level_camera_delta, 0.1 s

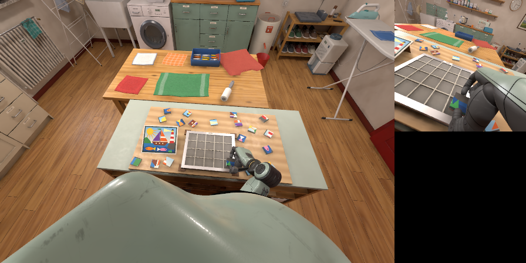R 174 743 316, -33 94 5, 14 0 99, 24, tips 23 26 129, 22 85 131, 8 54 75, -14 51 67. Base. Head 46 55. Camera 796, 0 82 57, 100 0 0

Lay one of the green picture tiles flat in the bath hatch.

R491505499500495502485t500510497i502490496m500499501r500499500 B500500500 E500500
